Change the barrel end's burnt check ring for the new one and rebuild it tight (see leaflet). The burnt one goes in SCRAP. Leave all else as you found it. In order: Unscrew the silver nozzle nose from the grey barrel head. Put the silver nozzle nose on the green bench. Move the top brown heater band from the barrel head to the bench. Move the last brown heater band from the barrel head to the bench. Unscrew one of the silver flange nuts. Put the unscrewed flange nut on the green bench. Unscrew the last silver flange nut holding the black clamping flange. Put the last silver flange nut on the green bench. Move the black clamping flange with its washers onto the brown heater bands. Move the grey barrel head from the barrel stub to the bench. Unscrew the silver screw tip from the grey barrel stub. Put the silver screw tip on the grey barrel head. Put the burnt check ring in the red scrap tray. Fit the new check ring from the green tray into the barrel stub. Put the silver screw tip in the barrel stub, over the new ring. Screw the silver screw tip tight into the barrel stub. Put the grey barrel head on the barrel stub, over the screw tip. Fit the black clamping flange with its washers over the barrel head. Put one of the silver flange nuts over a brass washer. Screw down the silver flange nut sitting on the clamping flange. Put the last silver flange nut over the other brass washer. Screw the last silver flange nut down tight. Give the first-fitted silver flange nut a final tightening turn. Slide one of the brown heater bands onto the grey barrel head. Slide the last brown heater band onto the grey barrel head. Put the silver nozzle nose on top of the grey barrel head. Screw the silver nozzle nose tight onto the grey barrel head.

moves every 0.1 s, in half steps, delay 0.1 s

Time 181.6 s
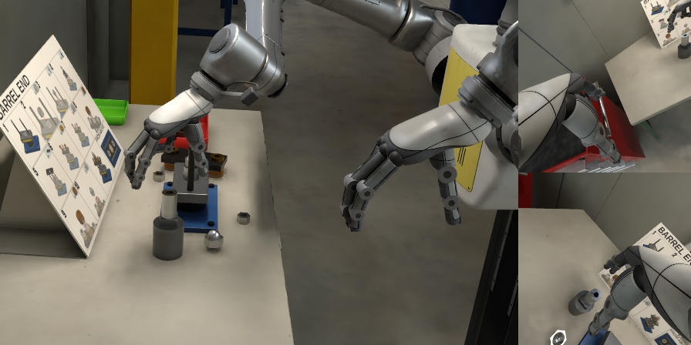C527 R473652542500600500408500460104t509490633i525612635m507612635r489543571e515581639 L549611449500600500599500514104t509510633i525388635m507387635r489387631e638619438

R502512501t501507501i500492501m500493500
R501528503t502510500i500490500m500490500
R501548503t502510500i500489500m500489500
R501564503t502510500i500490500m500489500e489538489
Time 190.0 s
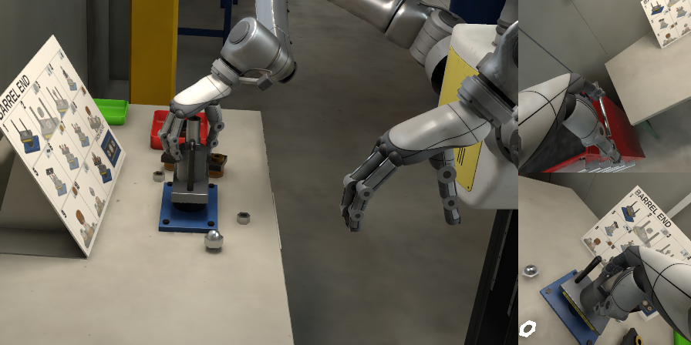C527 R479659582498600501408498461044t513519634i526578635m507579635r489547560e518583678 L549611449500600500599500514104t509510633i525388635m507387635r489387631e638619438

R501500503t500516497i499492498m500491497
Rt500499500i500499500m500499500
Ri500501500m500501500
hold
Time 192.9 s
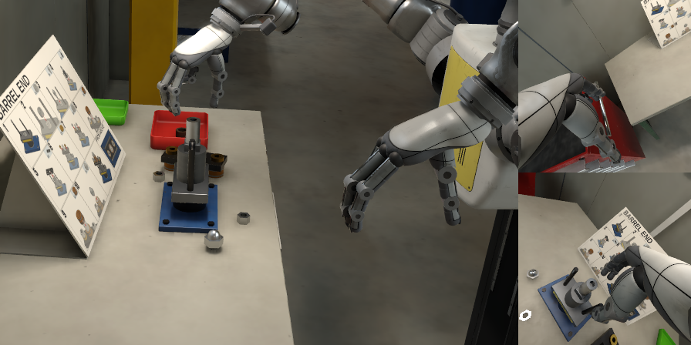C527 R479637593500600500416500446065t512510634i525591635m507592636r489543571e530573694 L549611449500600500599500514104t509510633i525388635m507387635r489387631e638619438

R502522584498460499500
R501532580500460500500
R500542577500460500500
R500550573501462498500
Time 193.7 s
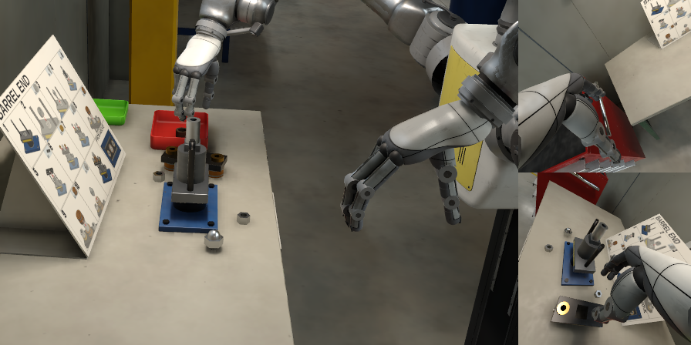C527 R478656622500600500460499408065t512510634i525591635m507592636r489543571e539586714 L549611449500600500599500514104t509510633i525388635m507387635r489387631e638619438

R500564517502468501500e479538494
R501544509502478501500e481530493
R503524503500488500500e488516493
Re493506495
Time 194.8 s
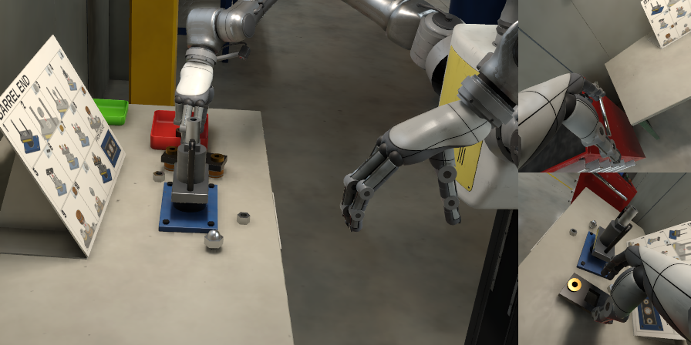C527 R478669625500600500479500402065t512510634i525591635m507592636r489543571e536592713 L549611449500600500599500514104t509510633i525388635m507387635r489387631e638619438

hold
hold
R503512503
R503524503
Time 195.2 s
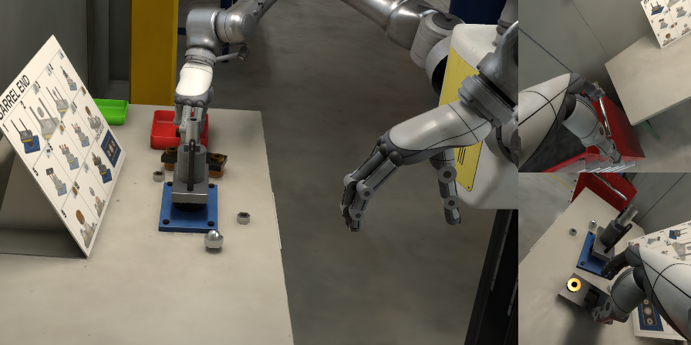C527 R478670625500600500479500402065t512510634i525591635m507592636r489543571e536592713 L549611449500600500599500514104t509510633i525388635m507387635r489387631e638619438

R501534503
R501538503
R503544503
R503542503
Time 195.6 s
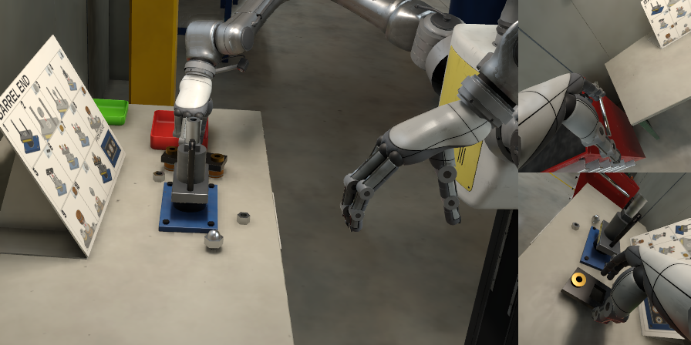C527 R478678625500600500480500402065t512510634i525591635m507592636r489543571e535596713 L549611449500600500599500514104t509510633i525388635m507387635r489387631e638619438

R501528503500500500500
R499510502t500502500i500499500m500498500
R502502501t501505500i500495500m500495500
R504504501
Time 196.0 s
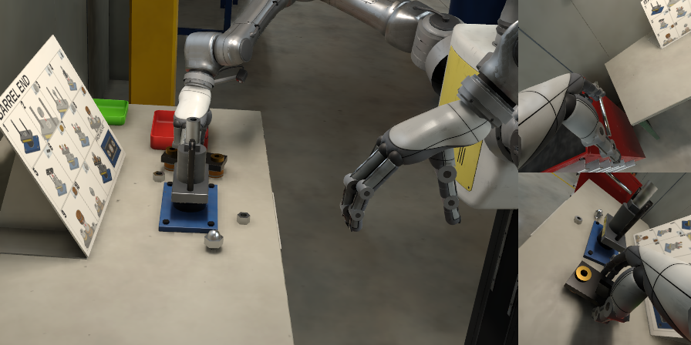C527 R478682625500600500480500402062t512512634i525590635m507590636r489543571e534598712 L549611449500600500599500514104t509510633i525388635m507387635r489387631e638619438

Rt501505500i500495500m500495500
Rt501504500i500495500m500494500
Rt500499500i500495500m500494500
Rt500499500i500499500m500499500
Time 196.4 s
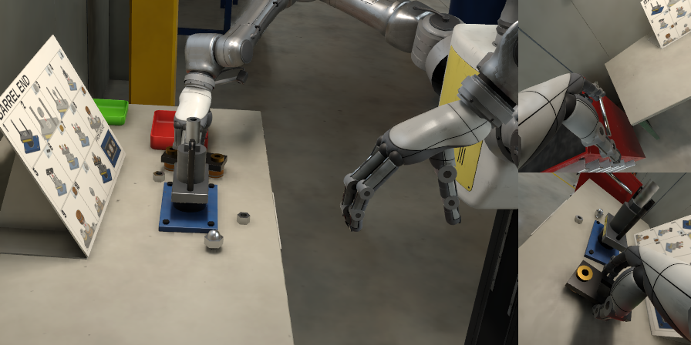C527 R478683625500600500480500402053t513515634i525585636m507585636r489543571e534599712 L549611449500600500599500514104t509510633i525388635m507387635r489387631e638619438

Rt501511499i500496499m499495498r500500499
Rt502523497i499491499m499491497r500500497
Rt503531494i499487498m499486496
Rt502529494i499487498r500500497
Rt502530493i499484497m500484496r500500497
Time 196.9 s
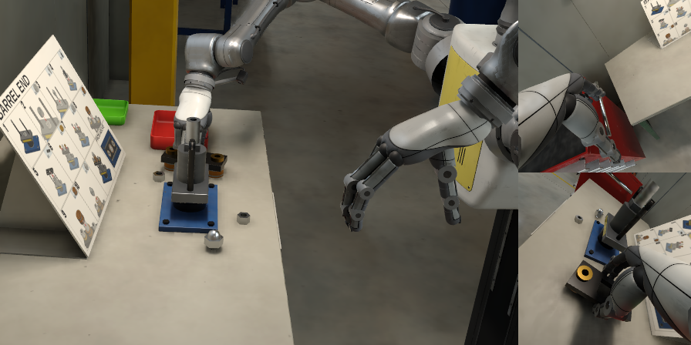C527 R478683625500600500480500402050t513517634i525584635m507584635r489543568e534599712 L549611449500600500599500514104t509510633i525388635m507387635r489387631e638619438

Rt502529493r500500497
Rt502529493r500500497
Rt502529494r500501497
R502496501t502529494r500501497
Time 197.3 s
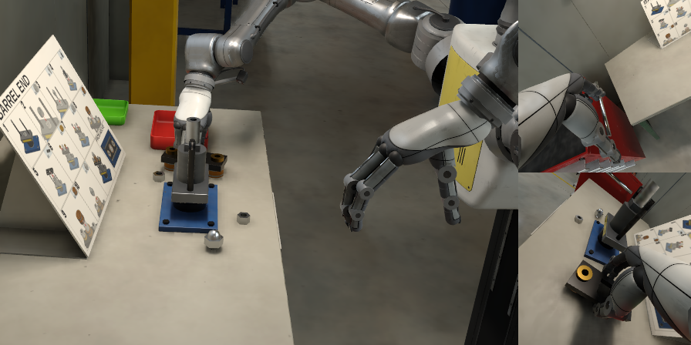C527 R478683625500600500479500402050t513517634i526583635m507584635r489543565e534599712 L549611449500600500599500514104t509510633i525388635m507387635r489387631e638619438

R502490501t502530494r500501497
R502478501500502500500t502530493r500501498
R502452501500514500500t502530493i498485498r500501498e509466499
R503428499499528502500t502530493r500502499
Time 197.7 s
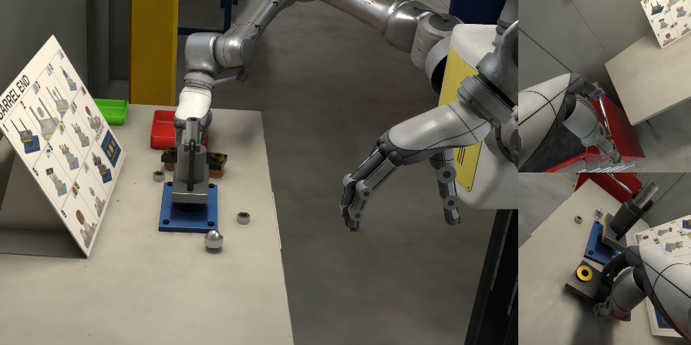C527 R478681625500600500478500403050t513517634i526583635m507583636r489545561e535596712 L549611449500600500599500514104t509510633i525388635m507387635r489387631e638619438

R502410494499538502500t502530493
R504408491500540500500t502530493
R503412486500540500500t502530493i499485497
R503418482500540500500t502530493
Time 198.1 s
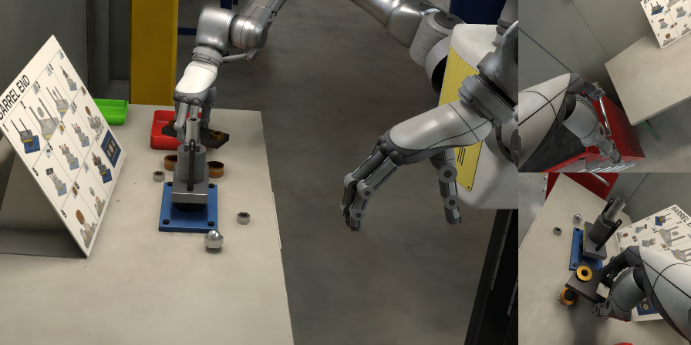C527 R478664624500600500452500412050t513517634i525583636m507583636r489547560e540586714 L549611449500600500599500514104t509510633i525388635m507387635r489387631e638619438

R501420475500540500500t502530493
R502420467499538502500t502530493e497466480
R505424459499538502500t502530493e489464468
R504430452500540500500t502530493e481466460
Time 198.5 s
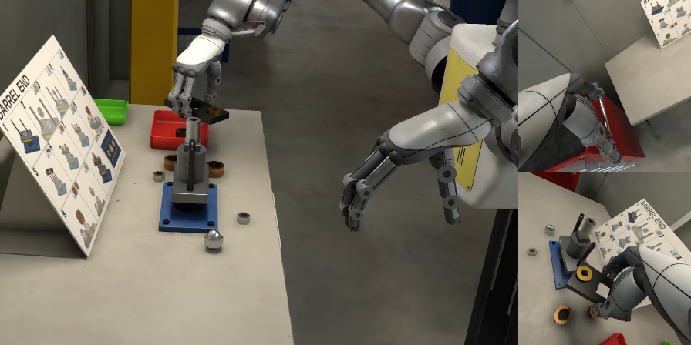C527 R478648618500600500429500429050t513517634i526583636m507583636r489547561e540579711 L549611449500600500599500514104t509510633i525388635m507387635r489387631e638619438

R505440444500540500500t502530493e471468448
R503448437500540500500t502530493m499485496e467466436
R503458431499540502500t502530493e463466423
R503470426500538500500t502530493e461470414
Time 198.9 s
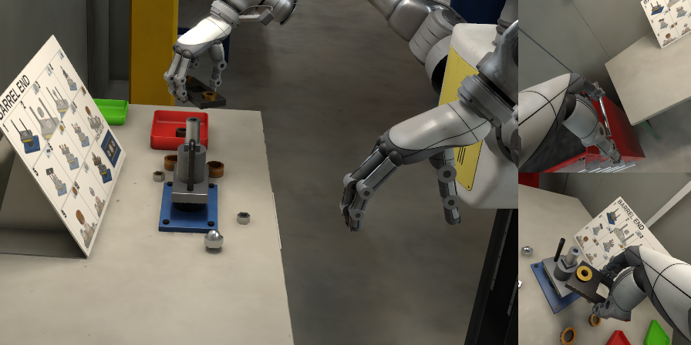C527 R478637605500600500412500453050t513517634i526583636m507583636r489547561e534572698 L549611449500600500599500514104t509510633i525388635m507387635r489387631e638619438

R504482422500538500500t502530493e458474404
R504496422500538500500t502530493e460480399
R505510431499536502500t502530493e465490403
R504520446499532502500t502530493e469500413
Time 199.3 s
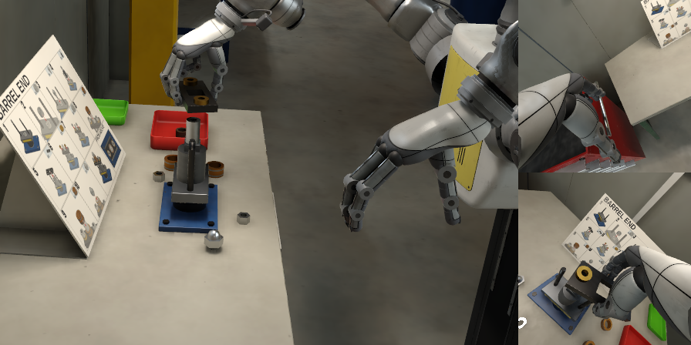C527 R479635589501600500402500480050t513517634i526583636m507583636r489547561e526568678 L549611449500600500599500514104t509510633i525388635m507387635r489387631e638619438

R503518469499522502500t502530493e479504443
R502510488500512500500t502530493e488504470
Rt502530493e494504487
Rt502530493
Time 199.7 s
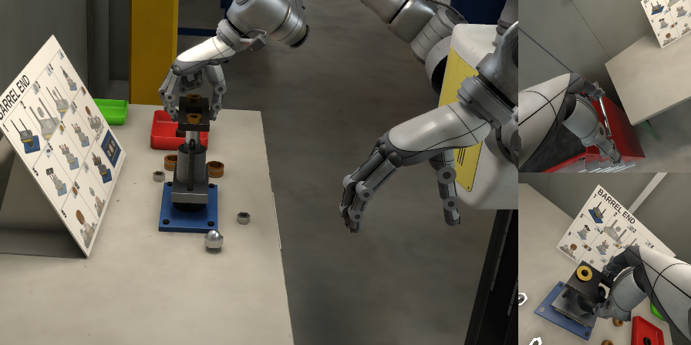C527 R479639582500600500400500494050t513517634i526583636m507583636r489547561e523568671 L549611449500600500599500514104t509510633i525388635m507387635r489387631e638619438

Rt502530493
Rt502530493
Rt502530493
R503496503499502502500t502530493
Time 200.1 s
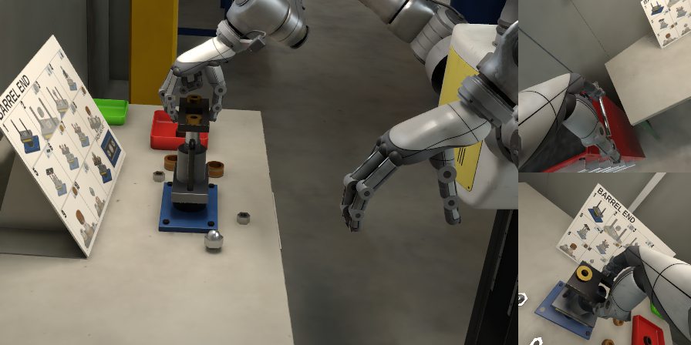C527 R479639582500600500400500494050t513517634i526583636m507583636r489547561e523568671 L549611449500600500599500514104t509510633i525388635m507387635r489387631e638619438

R503498503t502530493
R503502503t502530493
R503508503t502530493
R503520503t502530493
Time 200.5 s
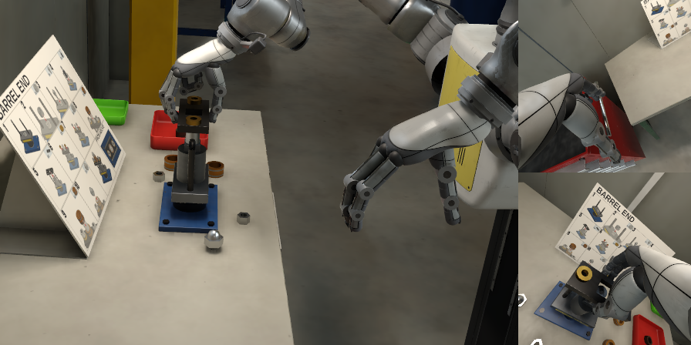C527 R479641582500600500400500495050t513517634i526583636m507583636r489547561e522569671 L549611449500600500599500514104t509510633i525388635m507387635r489387631e638619438

R501530503498500499500t502530493
R502524501t502530493
R503512503t502530493
Rt502530493
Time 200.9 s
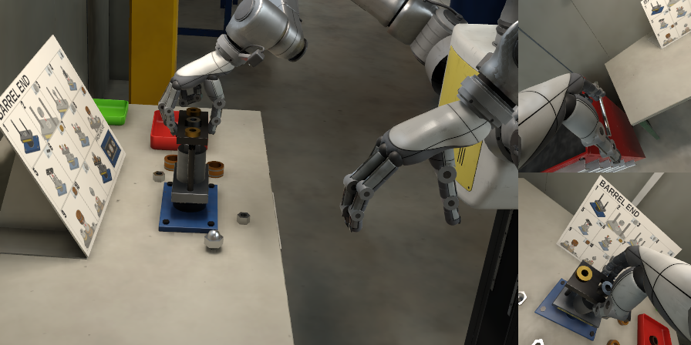C527 R479647582500600499400500495050t513517634i526583636m507583636r489547561e520573671 L549611449500600500599500514104t509510633i525388635m507387635r489387631e638619438

Rt502530493
R502492501t502530493
Rt502530493
Rt502530493
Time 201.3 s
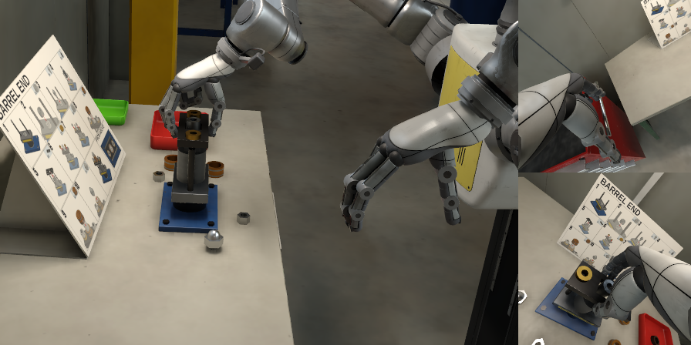C527 R479647582500600499400500495050t513517634i526583636m507583636r489547561e520573670 L549611449500600500599500514104t509510633i525388635m507387635r489387631e638619438

Rt502530493i498485497
R503494503t502530493
R503496503t502530493e500496494
R503500503t502530493e500498494
R504502501t502530493e497504492
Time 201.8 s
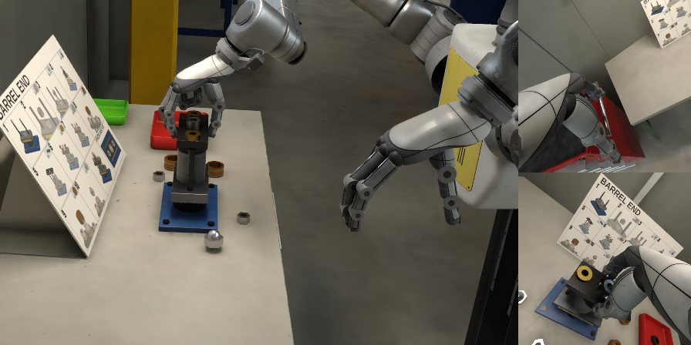C527 R479648582500600499400500495050t513517634i525583636m507583636r489547561e520573670 L549611449500600500599500514104t509510633i525388635m507387635r489387631e638619438

R502506501t502530493e496508494
R501504503t502530493e496506494
R503504503t502530493e496506494
R503500503t502530493e498504495
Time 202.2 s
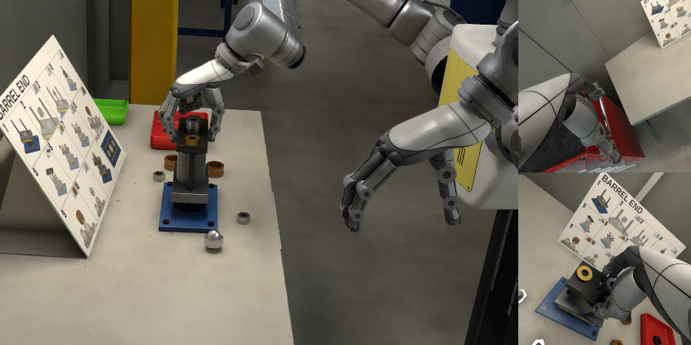C527 R479650582500600499400500495050t513517634i525583636m507583636r489547561e520574670 L549611449500600500599500514104t509510633i525388635m507387635r489387631e638619438

R503500503t502530493e498504495
R501502503t502530493e496506494
R501504503t501530493e495508492
R501504503t501530493e496506494
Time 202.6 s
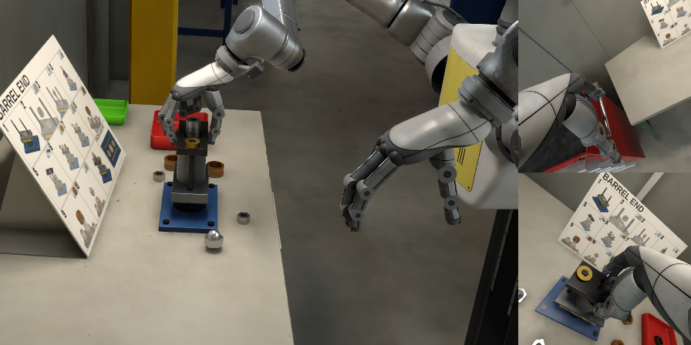C527 R479652582500600499400500495050t513517634i525583636m507583636r489547561e519575670 L549611449500600500599500514104t509510633i525388635m507387635r489387631e638619438

Rt501530493
Rt501530493
R504492501t501530493
Rt501530493
Rt501530493
Rt501530493
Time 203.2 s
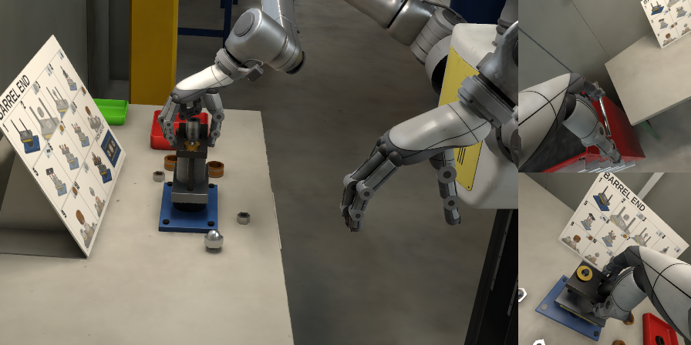C527 R479652582500600499400500495050t513517634i525583636m507583636r489547561e519575670 L549611449500600500599500514104t509510633i525388635m507387635r489387631e638619438

R503498503t501530493
R503508503t501530493
R503510503t501530493
R501504503t501530493
R501502503t500516498i499493499m500493498
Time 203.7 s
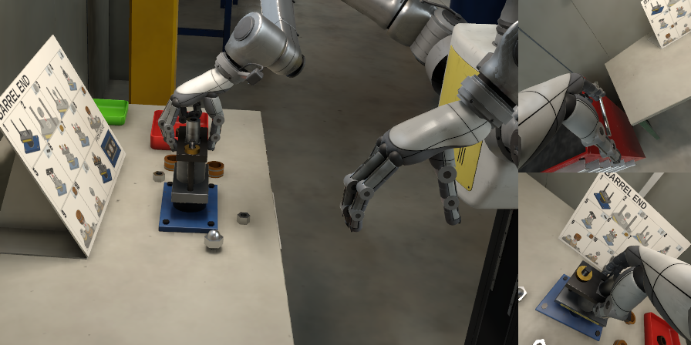C527 R479655582500600499400500495050t513517634i525583636m507583636r489547561e518577670 L549611449500600500599500514104t509510633i525388635m507387635r489387631e638619438

Rt500501500i500500501m500499500
R503500503t500499500i500501500m500501500
hold
Rt500499500i500500499m500501500
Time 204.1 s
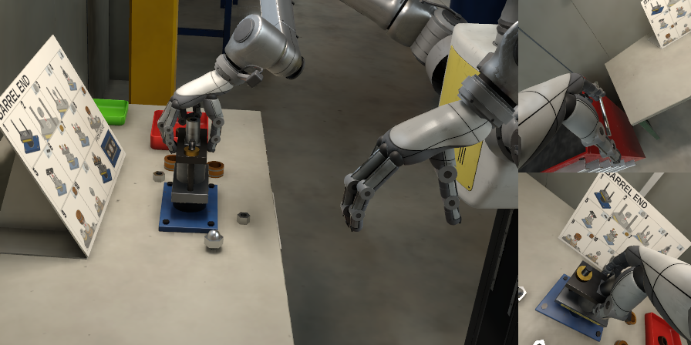C527 R479655582500600499400500495054t513515634i525585636m507585636r489547561e518577670 L549611449500600500599500514104t509510633i525388635m507387635r489387631e638619438

Ri500501500
Rt499495500i500505500m500505500
Rt499494500i500509500m500507500r500498505
Rt499495500i500506500r500497507
Rt500499500i500502500m500502500r500497507
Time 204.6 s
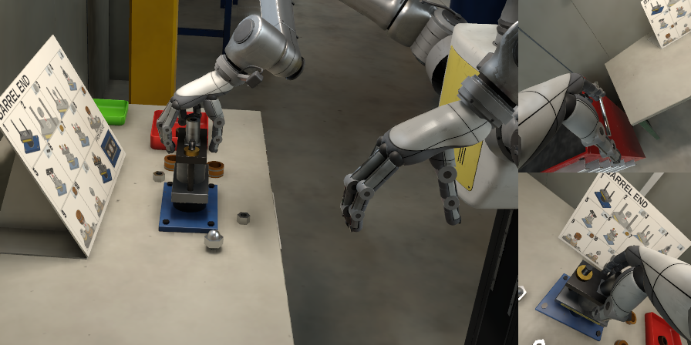C527 R479655582500600499400500495067t512509634i525593636m507592636r489545565e518577670 L549611449500600500599500514104t509510633i525388635m507387635r489387631e638619438

Rr500499506
R502486501502500501500
R502468501
R502448501r500500501
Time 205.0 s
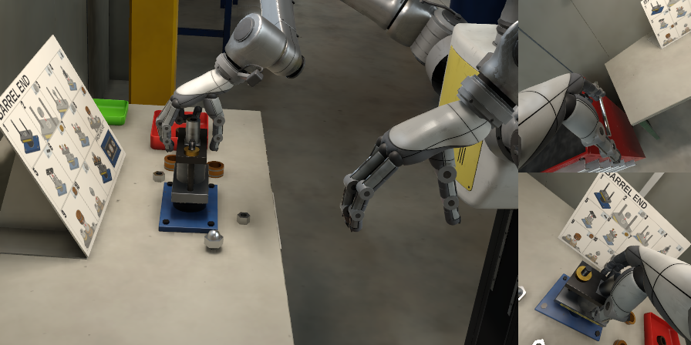C527 R479653582500600500400500495066t512510634i525592636m507592636r489544570e519576669 L549611449500600500599500514104t509510633i525388635m507387635r489387631e638619438

R503434503r500500501e519462501
R503432503e522460500
R502440501
R501460503
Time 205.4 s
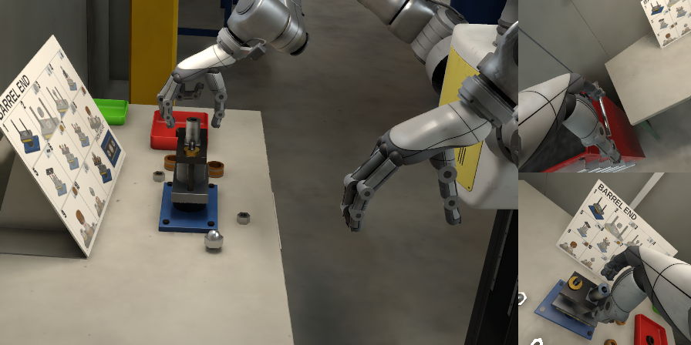C527 R479640582500600500400500495066t512510634i525592636m507592636r489544571e523568670 L550611449500600500599500514104t509510633i525388635m507387635r489387631e638619438

R501482503
hold
hold
hold
Ri500501500m500499499
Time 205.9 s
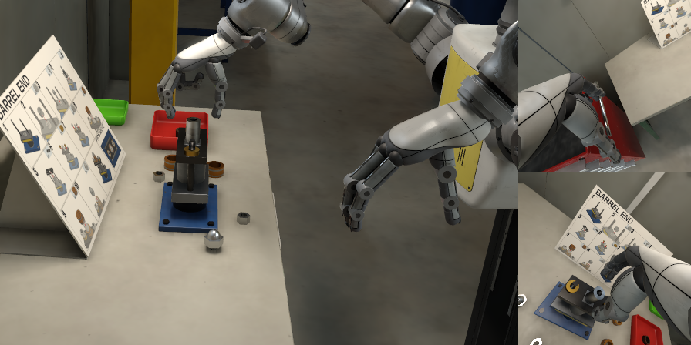C527 R479638582500600500400500495066t512510634i525592636m507592636r489544571e524567670 L549611449500600500599500514104t509510633i525388635m507387635r489387631e638619438

Rt499495501i498506501m499486494
Rt498488500i495513500m498467478
Rt498483499i493517499m499460459
Rt498485498i493514498m501471456
hold
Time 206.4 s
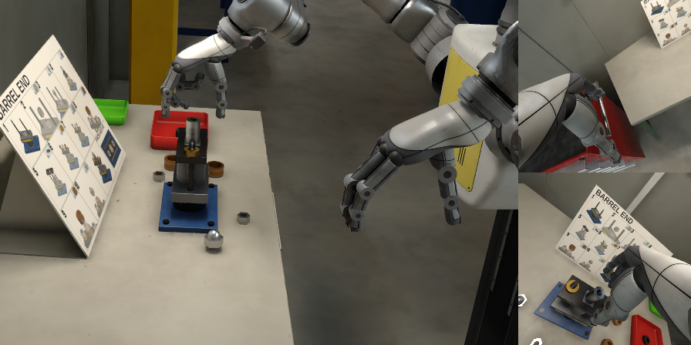C527 R479638582500600500400500495068t510496634i520608636m505553604r489544571e523567670 L549611449500600500599500514104t509510633i525388635m507387635r489387631e638619438

hold
Rm500499494
Rm500500495
R506484500500498500500t501506501i500496501
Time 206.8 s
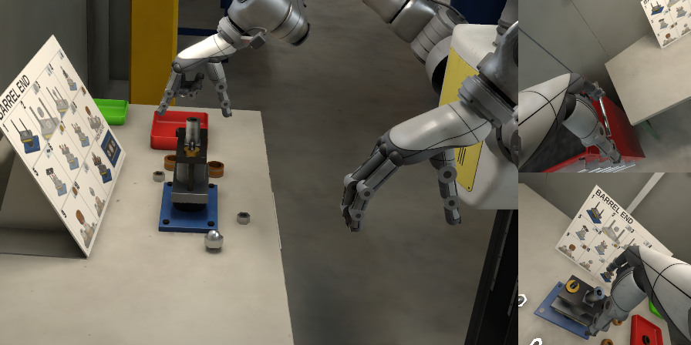C527 R479638582500600500400500495073t509490633i517611635m506547583r489544571e523567670 L549611449500600500599500514104t509510633i525388635m507387635r489387631e638619438

R515460499500494500500t502510501i500493501
R538450491500488500500t502512500i500491500
R569460482500484500500t502511500i500494499
R589490476500482500500t502510500e511478494
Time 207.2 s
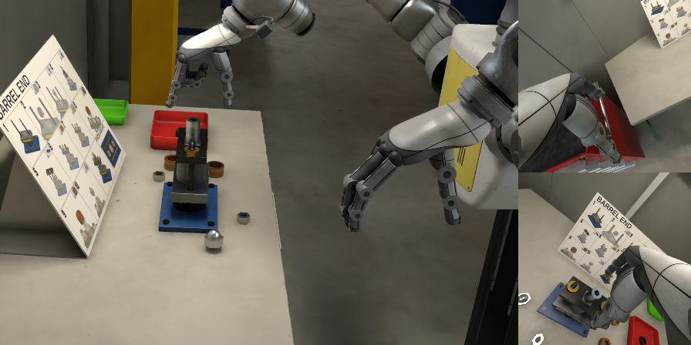C527 R484630581500600500401500489056t511501634i517600637m507547580r489544571e527563672 L549611449500600500599500514104t509510633i525388635m507387635r489387631e638619438

R593528476500480500500t502510500i500496499e499496487
R581564478501480498500t502511500i500493500e484518481
R562590483501480498500t502511500i500490500e469542480
R545602490499480497500t502511500i500489500e462560483
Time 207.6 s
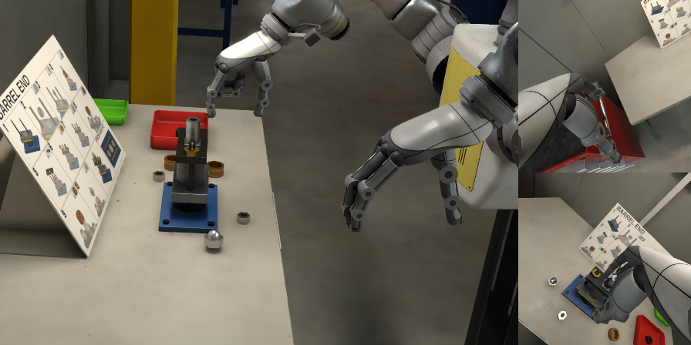C527 R502638575499600500403499475040t513514634i517594636m507547580r489544571e524565668 L550611449500600500599500514104t509510633i525388635m507387635r489387631e638619438

R530610495499480497500t501509501i499489500e458576488
R516612498498480499500t501508500i499489500e458586492
R506610502498482499500i500489500e462592498
R498600506498484499500t500503499i501492499m500500499r500500499e471584504
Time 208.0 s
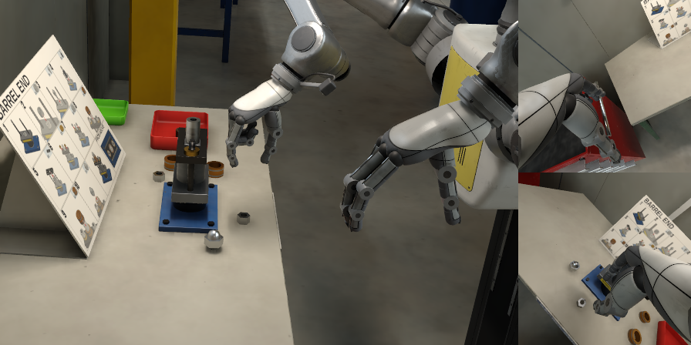C527 R507662574500600501408500461022t514525634i516580636m507547580r489544571e516582667 L549611449500600500599500514104t509510633i525388635m507387635r489387631e638619438

R493580506498486499500t499497500i500498500m500500501r500499500
R493554506500490500500t500500501i500499500m500500501r500500501
R496530505t500504499i500495499m500501500r500501500
R499512502499498502500t501517496i502483496m500500497r500501497
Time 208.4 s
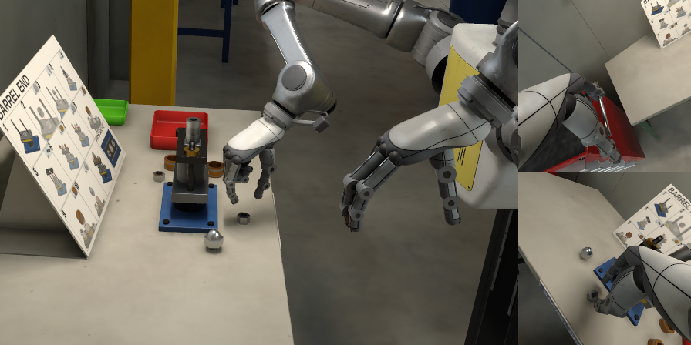C527 R506677574500600501412501453020t514525634i517576636m507547580r489543572e513593668 L549611449500600500599500514104t509510633i525388635m507387635r489387631e638619438

Rt500501500i500499500m500501500r500500499
R501498503i499505501m500500501r500499501
hold
Rr500500501
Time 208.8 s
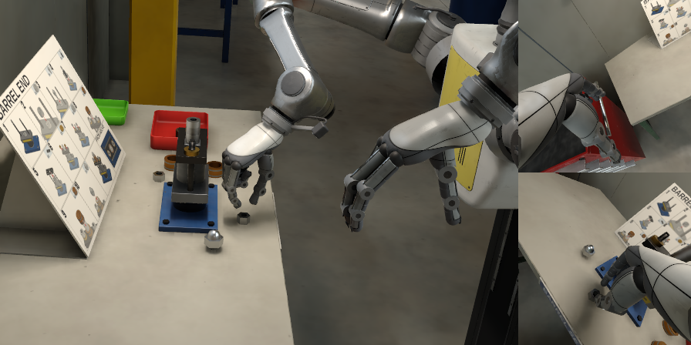C527 R506678574500600501412500453015t515529634i517572635m507547580r489543571e512593668 L549611449500600500599500514104t509510633i525388635m507387635r489387631e638619438

R501506503498498499500
R499518502500496500500
R499530504500494500500
R501534503
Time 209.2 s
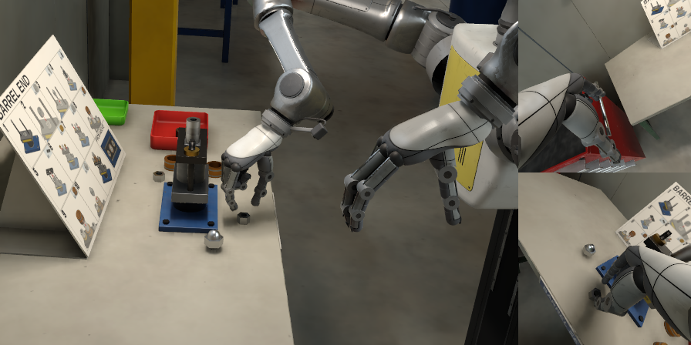C527 R505681574500600501413500451017t515527634i516574635m507547580r489543571e512597669 L549611449500600500599500514104t509510633i525388635m507387635r489387631e638619438

R501528503t501505500i500498500
R502516501t501506500i500496500
R502506501t501506500
Rt501505500i500496500
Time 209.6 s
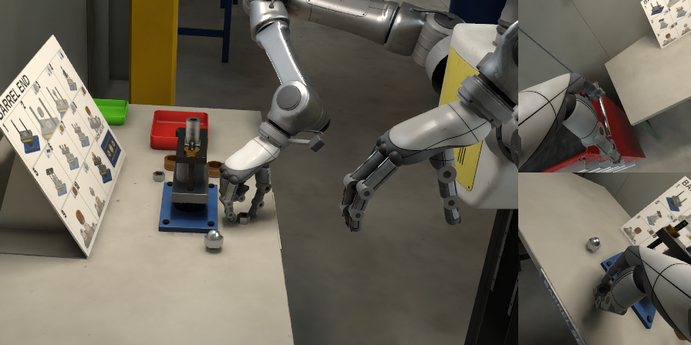C527 R505686574500600500413500450011t515532634i517572635m507547580r489543571e511601668 L549611449500600500599500514104t509510633i525388635m507387635r489387631e638619438

Rt501504500i500496500
Rt500502500i500496500
Rt500503499i500497499
Rt501509497i501491497m500500497r500500497
Rt501515495i502486495
Rt501515495m500500496r500500497
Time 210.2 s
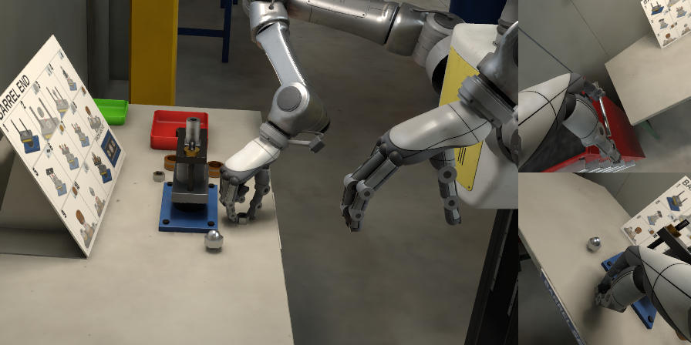C527 R505686574500600500413500450007t516535634i517569635m507547579r489543570e511601668 L549611449500600500599500514104t509510633i525388635m507387635r489387631e638619438

Rt501515495i502486496m500500497r500500497
Rt501515495m500500497r500500497
Rt501515496m500500497r500500497
R501494503t501514496m500500497r500501497
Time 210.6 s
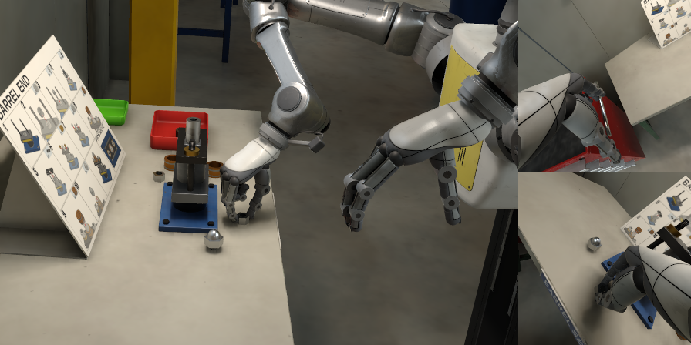C527 R505686574500600500413500450006t516536634i517569635m507548575r489543566e511601668 L549611449500600500599500514104t509510633i525388635m507387635r489387631e638619438

R501486503t501514496m500500497r500501497e503484499
R501464503500494500500t501514495m500500497r500501497e508464507
R497432501500484500500t501514495m500500497r500501497e517440517
R492406499500474500500t501514495m500500497e526420527
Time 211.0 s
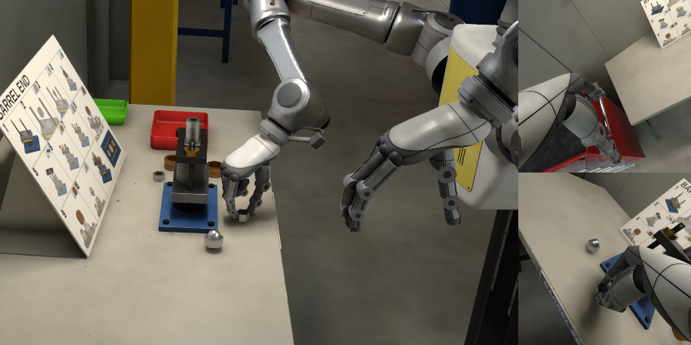C527 R505681575500600500415500447006t516536634i516569635m507548571r489545562e513594670 L549611449500600500599500514104t509510633i525388635m507387635r489387631e638619438

R484394498500468500500t500514496m500501497r500501498e535410531
R471392497500466500500t500514496r500502499e541408527
R458392497500466500500t500514496
R445398493500466500500t500514496
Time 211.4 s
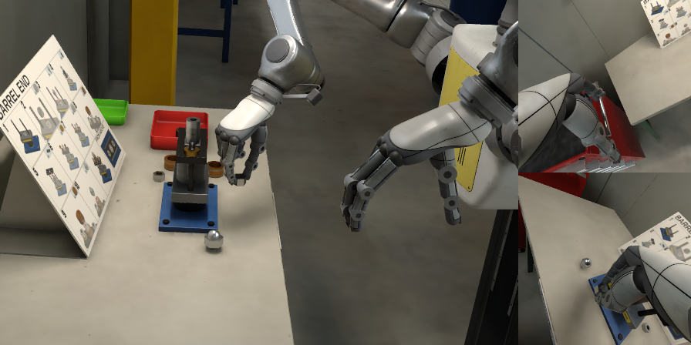C527 R500660574500600501429500429007t516536634i516568635m507549568r489546560e521575676 L549611449500600500599500514104t509510633i525388635m507387635r489387631e638619438

R433406491500466500500t500514495
R429424490498470499500t500514495
R429450490498474499500t500514495
R445478493500480500500t500514496
